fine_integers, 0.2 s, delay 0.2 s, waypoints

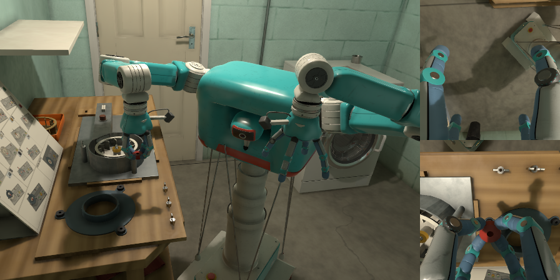R 495 -140 130, 1 0 -100, 100 3 1, 21, tips 0 -17 122, 17 0 121, 0 17 121, -17 0 121. L 394 262 209, 0 0 -100, 0 -100 0, 126, tips 0 73 123, 73 0 123, 0 -73 123, -73 0 123. Base. Camera 1053 435 603, -75 -46 -47, -55 83 6
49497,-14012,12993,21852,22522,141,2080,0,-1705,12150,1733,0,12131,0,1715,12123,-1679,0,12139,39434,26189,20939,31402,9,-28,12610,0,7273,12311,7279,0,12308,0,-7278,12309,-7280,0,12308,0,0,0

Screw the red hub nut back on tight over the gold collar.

47604,-18997,13449,20368,23946,16,612,0,-685,11671,204,0,11362,0,322,11425,-146,0,11369,39383,26154,20962,31409,14,-6,12610,0,7273,12311,7279,0,12308,0,-7278,12309,-7280,0,12308,2,-2,5
